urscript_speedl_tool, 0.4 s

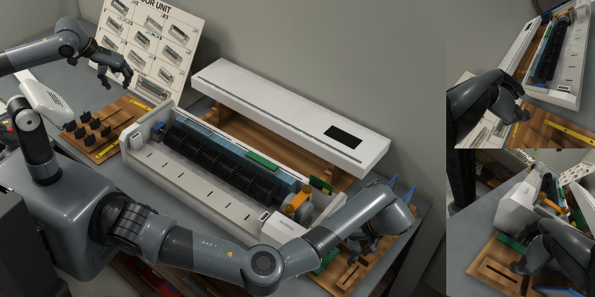R 314 1095 727, -2 99 -15, -72 9 69, 48, tips 16 14 124, 26 79 125, 6 80 124, -13 41 66. L -340 910 1241, 2 100 3, -98 2 -18, 35, tips 17 -21 124, 26 -73 125, 6 -73 124, -13 -41 66. Base. Camera 1165, 0 69 72, 100 0 0

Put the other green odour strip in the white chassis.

speedl(in_tool([-0.002, 0.000, 0.038, 0.00, 0.00, 0.00]), a=5) # right
rq_move(126) # right
set_thumb([0.000, 0.000, 0.000]) # right
set_index([0.000, 0.000, 0.000]) # right
set_middle([0.000, 0.000, 0.000]) # right
set_ring([0.000, 0.000, 0.000]) # right
speedl(in_tool([0.000, 0.000, 0.000, 0.00, 0.00, 0.00]), a=5) # left
rq_move(160) # left
set_thumb([0.000, 0.000, 0.000]) # left
set_index([0.000, 0.000, 0.000]) # left
set_middle([0.000, 0.000, 0.000]) # left
set_ring([0.000, 0.000, 0.000]) # left
set_base([0.000, 0.000, 0.000])
